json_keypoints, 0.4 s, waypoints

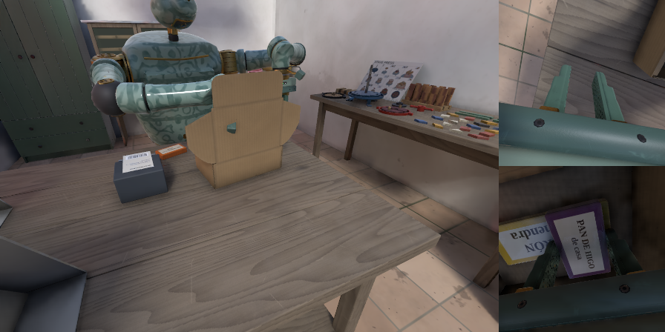R 565 -20 41, 0 -1 -100, -3 -100 1, 55. L 498 256 134, 9 -1 -100, -5 -100 0, 28. Base. Camera 1139 -308 365, -73 48 -48, 55 83 -1
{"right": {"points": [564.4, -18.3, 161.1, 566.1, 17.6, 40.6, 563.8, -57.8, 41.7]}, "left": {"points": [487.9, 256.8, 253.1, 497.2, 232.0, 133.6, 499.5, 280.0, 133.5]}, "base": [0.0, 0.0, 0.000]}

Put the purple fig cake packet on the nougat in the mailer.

{"right": {"points": [564.4, -18.5, 157.3, 566.3, 24.0, 36.7, 563.7, -64.4, 38.0]}, "left": {"points": [487.6, 256.6, 253.2, 496.9, 231.9, 133.7, 499.2, 279.8, 133.6]}}
